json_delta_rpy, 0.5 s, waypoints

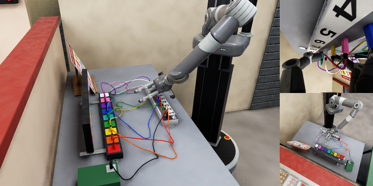R 369 -240 860, -28 -69 -67, 93 -36 -3, 26, tips 0 -26 158, 30 125 157, 0 23 160, -30 125 157. Base. Camera 1479 369 1535, -74 -47 -48, -53 85 -1

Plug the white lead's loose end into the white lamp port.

{"arm": {"position": {"x": -2.9, "y": 4.1, "z": 103.0}, "rotation": {"roll": 4.0, "pitch": -5.7, "yaw": -5.6}, "thumb": {"thumb_x": 0.0, "thumb_y": 0.2, "thumb_z": 0.1}, "index": {"index_x": 0.0, "index_y": 0.2, "index_z": -0.2}, "middle": {"middle_x": 0.0, "middle_y": -0.3, "middle_z": 0.0}, "ring": {"ring_x": 0.0, "ring_y": -0.5, "ring_z": -0.1}}}
